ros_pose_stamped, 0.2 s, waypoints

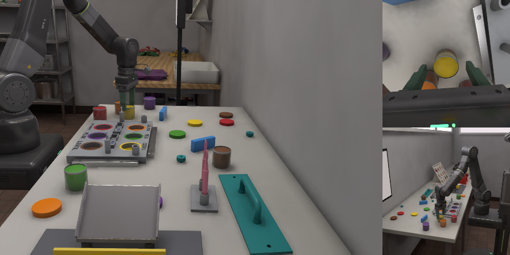R 376 284 918, 0 0 -100, -25 -97 0, 78. Base. Camera 558 -970 1268, 6 94 -33, 100 -5 4
pose: {position: {x: 0.3763, y: 0.2843, z: 0.9181}, orientation: {x: -0.992, y: 0.126, z: 0.002, w: 0.000}}
gripper: {position: 0.0780}
base: {forward: 0.0000, left: 0.0000, turn_left: 0.000}

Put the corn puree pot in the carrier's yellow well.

pose: {position: {x: 0.3770, y: 0.2844, z: 0.9044}, orientation: {x: -0.992, y: 0.126, z: 0.002, w: 0.001}}
